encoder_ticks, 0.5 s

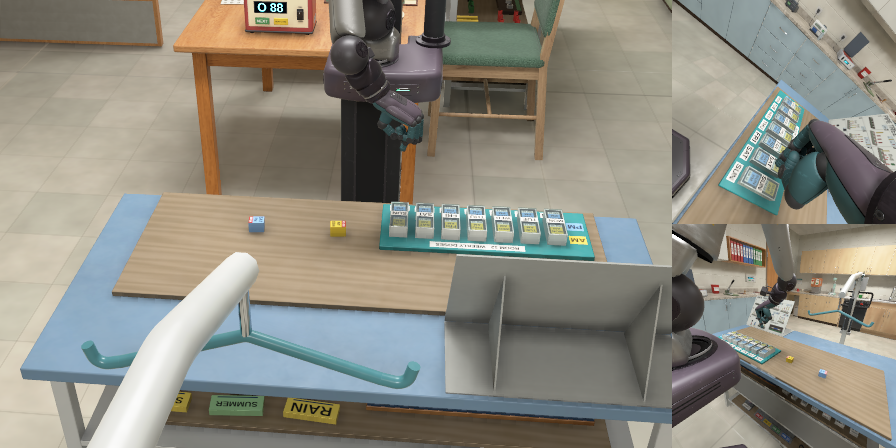R joints 24 27 26 115 36 47 -117, 417 99 199, 0 0 -100, -1 100 0, 0, tips 21 44 80, 17 48 124, 6 44 75, -10 40 66, -22 38 60. Torso joints 722. Base. Camera 1992 136 1037, -83 -9 -55, -11 99 0
2324,2357,2346,3357,2454,2582,715,0,21,44,80,17,48,124,6,44,75,-10,40,66,-22,38,60,722,0,0,2048

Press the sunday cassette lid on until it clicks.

2291,2547,2318,3296,2455,2471,635,0,21,44,80,17,48,125,6,44,75,-10,40,66,-22,38,60,722,0,0,2048
